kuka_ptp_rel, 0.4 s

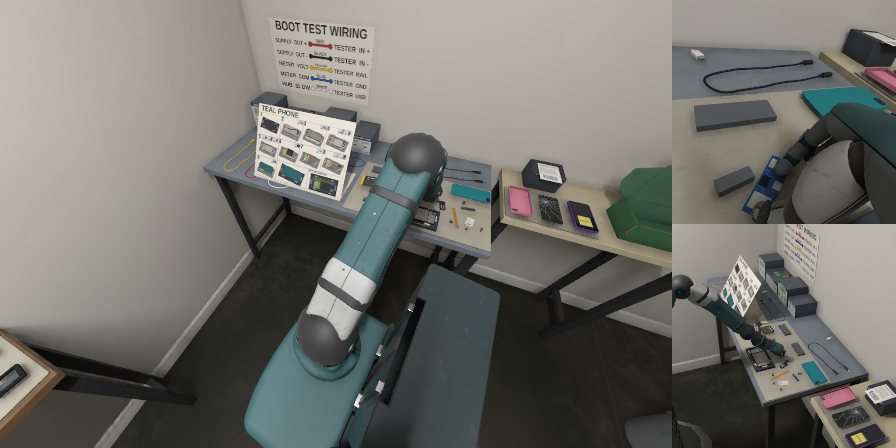R joints 95 44 96 -6 42, 39 -677 869, 38 -29 -88, -60 -80 0, 19, tips 16 22 125, 15 69 126, 7 44 66. Torso joints 592. Base. Head -59 50. Camera -21 107 1540, 33 -55 -77, -86 -51 0

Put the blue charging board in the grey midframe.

PTP_REL {A1 -0.68, A2 -1.55, A3 -0.47, A4 2.07, A5 0.14}
GRIP(4.1)
SET_middle({middle_x -0.5, middle_y -0.1, middle_z 1.1})
